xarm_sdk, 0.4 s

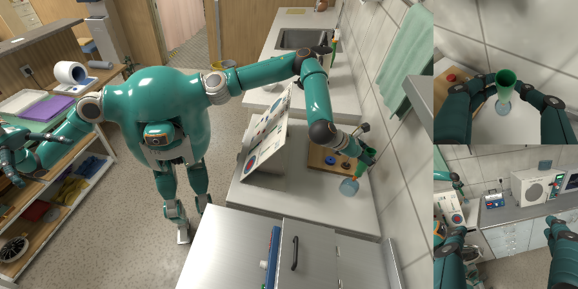R 330 -278 372, 54 76 -37, 80 -60 -6, 126, tips 0 -75 146, 12 74 147, -12 74 147. L 371 682 210, 3 82 -57, 100 -2 1, 24, tips 0 21 145, 12 -20 146, -12 -20 146. Base. Camera 791 148 777, -71 6 -70, 15 99 -7
right.set_servo_cartesian([329.8, -278.1, 372.4, -170.9, -68.0, 44.9])
right.set_gripper_position(850)
right.move_thumb(0.0, -74.9, 145.6)
right.move_index(11.5, 73.6, 146.7)
right.move_middle(-11.5, 73.6, 146.7)
left.set_servo_cartesian([371.0, 682.2, 210.3, 178.6, -55.5, 89.9])
left.set_gripper_position(161)
left.move_thumb(0.0, 20.7, 144.8)
left.move_index(11.5, -20.4, 146.3)
left.move_middle(-11.5, -20.1, 146.3)
base.move(0.0, 0.0, 0.0)

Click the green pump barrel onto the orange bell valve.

right.set_servo_cartesian([329.7, -278.1, 372.0, -170.9, -68.0, 44.8])
left.set_servo_cartesian([371.0, 681.1, 200.9, 179.8, -54.6, 88.9])
left.set_gripper_position(64)
left.move_thumb(0.0, -5.0, 132.9)
left.move_index(11.5, 0.5, 138.6)
left.move_middle(-11.5, 0.7, 138.3)
base.move(0.0, -0.1, 0.0)
